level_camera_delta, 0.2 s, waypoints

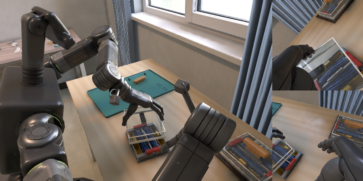R 84 435 413, -51 78 36, 80 28 52, 96, tips 15 -12 123, 21 106 124, 4 106 125, -13 107 122, -28 104 102. L -19 505 594, 0 100 1, -99 0 -13, 96, tips 17 25 117, 21 -116 118, 5 -114 122, -12 -114 117, -28 -107 101. Base. Camera 600, -5 53 85, 100 9 0

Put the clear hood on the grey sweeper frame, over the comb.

L507518483500484500500t497498500i500509504m501511502r501505502l500500500 B500500500
